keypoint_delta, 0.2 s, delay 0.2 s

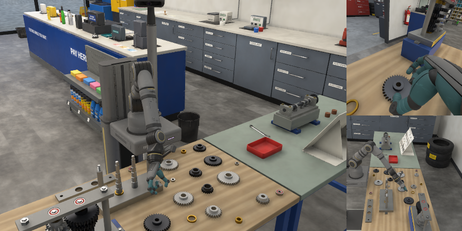R -44 798 1050, 45 82 -35, -62 0 -79, 31, tips 13 9 91, 13 69 91, 5 36 62. Base. Camera 1733, 0 41 91, 100 0 0

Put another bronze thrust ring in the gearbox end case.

R578559492501500499492500494t500500500i500501500m500500500 B500500500
